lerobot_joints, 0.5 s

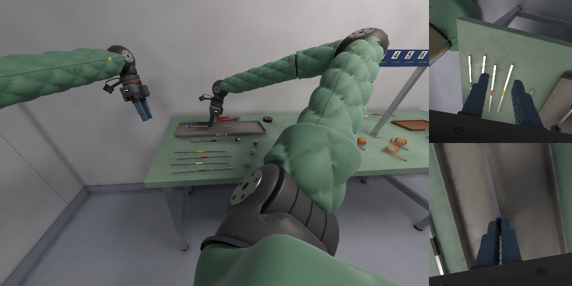R joints 33 119 -49 113 118 -56 -37, 488 -736 844, 23 15 -96, 54 -84 0, 5. L joints 106 -16 -88 66 -56 99 -65, 601 -426 988, -33 5 -94, 48 -85 -21, 32. Torso joints 451. Camera 101 -87 1229, 40 -72 -56, -88 -48 0
{"right_j1.pos": 32.6, "right_j2.pos": 119.3, "right_j3.pos": -49.0, "right_j4.pos": 113.4, "right_j5.pos": 118.3, "right_j6.pos": -56.2, "right_j7.pos": -36.8, "right_grip.pos": 5, "left_j1.pos": 106.3, "left_j2.pos": -15.6, "left_j3.pos": -87.8, "left_j4.pos": 65.9, "left_j5.pos": -56.2, "left_j6.pos": 98.9, "left_j7.pos": -64.8, "left_grip.pos": 29, "t1.pos": 451.4}

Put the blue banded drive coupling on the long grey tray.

{"right_j1.pos": 32.2, "right_j2.pos": 118.5, "right_j3.pos": -50.5, "right_j4.pos": 113.7, "right_j5.pos": 116.9, "right_j6.pos": -54.2, "right_j7.pos": -36.5, "right_grip.pos": 0, "left_j1.pos": 106.3, "left_j2.pos": -15.6, "left_j3.pos": -87.8, "left_j4.pos": 66.0, "left_j5.pos": -56.2, "left_j6.pos": 98.9, "left_j7.pos": -64.8, "left_grip.pos": 29, "t1.pos": 451.6}
